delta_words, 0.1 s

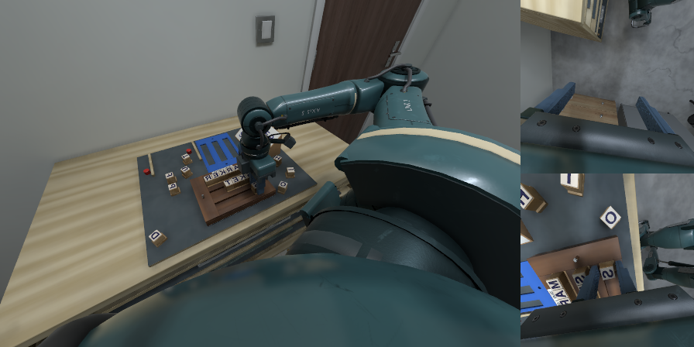R -9 377 321, 1 100 -1, 49 -1 -87, 31. L -528 284 -170, -1 100 1, 48 1 -88, 110. Base. Head -46 46. Camera 432, 0 72 70, 100 0 0

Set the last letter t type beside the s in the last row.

R up 4 open 5 L right 0 B500500500 E501500
